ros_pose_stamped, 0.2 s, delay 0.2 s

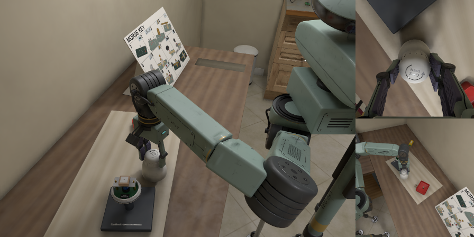R 625 43 78, 0 0 -100, 81 -59 0, 53. Base. Camera 553 578 664, 0 -77 -63, -100 0 0
pose: {position: {x: 0.6253, y: 0.0432, z: 0.0780}, orientation: {x: -0.891, y: -0.454, z: -0.001, w: 0.000}}
gripper: {position: 0.0533}
base: {forward: 0.0000, left: 0.0000, turn_left: 0.000}

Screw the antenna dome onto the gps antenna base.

pose: {position: {x: 0.6253, y: 0.0432, z: 0.0865}, orientation: {x: -0.884, y: -0.467, z: -0.001, w: 0.000}}
gripper: {position: 0.0398}
